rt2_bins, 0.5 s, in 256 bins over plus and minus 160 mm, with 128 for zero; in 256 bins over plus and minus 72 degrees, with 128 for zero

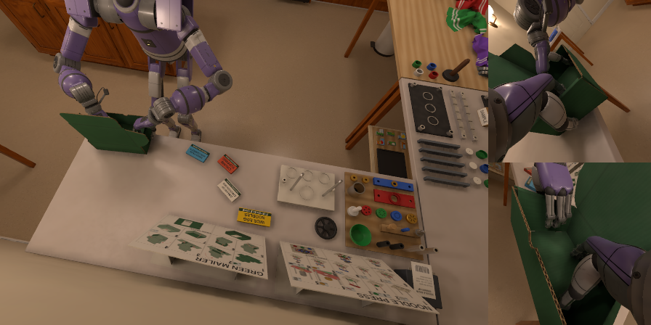R 500 -53 835, 3 2 -100, 73 69 3, 96, tips 15 -12 123, 21 106 124, 4 106 125, -13 106 121. L 489 99 852, 27 -7 -96, -8 99 -9, 31, tips 14 -25 124, 21 -72 126, 4 -70 126, -13 -70 122. Base. Camera 987 593 1826, -42 -2 -91, -16 99 5

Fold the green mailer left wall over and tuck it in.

0 128 128 128 128 128 128 20 128 128 128 128 128 128 128 128 128 128 128 128 130 128 126 129 127 128 188 129 124 128 128 128 128 128 127 128 128 132 128 128 128 128
